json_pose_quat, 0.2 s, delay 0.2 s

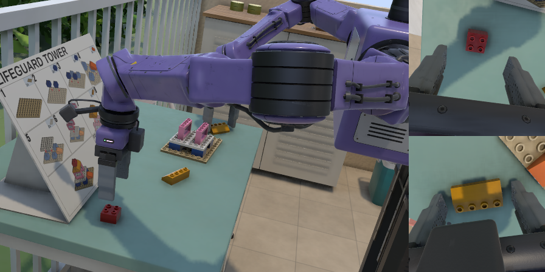R 424 -217 24, 0 0 -100, 63 77 0, 86. L 512 325 82, 0 0 -100, 13 -99 0, 74. Base. Camera 221 988 515, 18 -90 -40, -96 -26 14
{"right": {"position": [0.424, -0.217, 0.024], "rotation": [0.002, -0.335, -0.942, 0.000], "gripper": 0.086}, "left": {"position": [0.512, 0.325, 0.082], "rotation": [0.001, 0.998, 0.063, 0.000], "gripper": 0.074}, "base": [0.000, 0.000, 0.000]}

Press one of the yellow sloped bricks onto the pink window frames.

{"right": {"position": [0.424, -0.218, 0.015], "rotation": [0.002, -0.336, -0.942, -0.001]}, "left": {"position": [0.512, 0.326, 0.082]}}
